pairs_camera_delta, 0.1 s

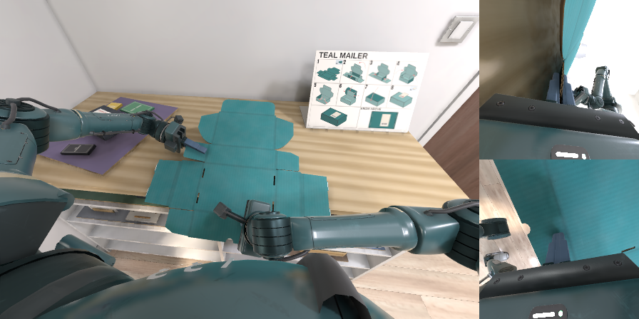R 16 173 501, -17 24 95, 21 -94 28, 0. L -125 -29 618, 90 44 7, 26 -41 -87, 2. Base. Head 22 45. Camera 472, 0 -71 -71

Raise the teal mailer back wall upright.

R: position x=+1 y=-18 z=-24 rotation rx=-0.5 ry=-0.7 rz=+0.0 grip=+15 | L: position x=-1 y=-2 z=-6 rotation rx=+13.0 ry=-0.7 rz=+0.0 grip=-2 | base forward=+0 left=+0 turn_left=+0.0 | head pan=-0.2 tilt=-0.1
